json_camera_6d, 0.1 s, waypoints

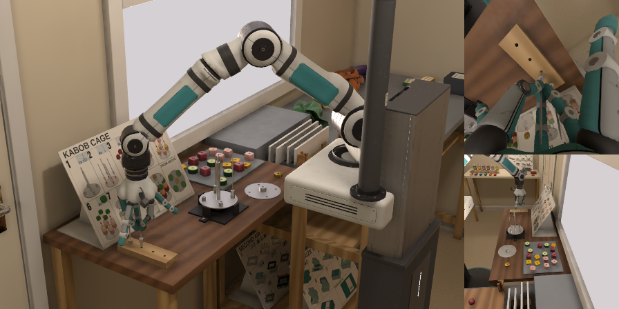R -252 194 1945, 0 92 40, -81 -24 54, 0, tips 0 -7 147, 107 -35 134, 5 6 149, -6 8 147, -108 -35 134. Base. Camera 1918, 0 -91 -41
{"arm": {"position": [-0.252, 0.194, 1.945], "rotation": [-0.592, 0.325, -0.738, -0.806, -0.236, 0.543], "gripper": 0.000, "thumb": [0.000, -0.007, 0.147], "index": [0.107, -0.035, 0.134], "middle": [0.005, 0.006, 0.149], "ring": [-0.006, 0.008, 0.147], "little": [-0.108, -0.035, 0.134]}, "base": [0.000, 0.000, 0.000]}

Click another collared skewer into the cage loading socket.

{"arm": {"position": [-0.250, 0.153, 1.928], "rotation": [-0.592, 0.325, -0.738, -0.806, -0.237, 0.542], "gripper": 0.000, "thumb": [0.000, -0.005, 0.146], "index": [0.110, -0.036, 0.132], "middle": [0.003, 0.003, 0.147], "ring": [-0.005, 0.006, 0.146], "little": [-0.110, -0.036, 0.131]}, "base": [0.000, 0.000, 0.000]}
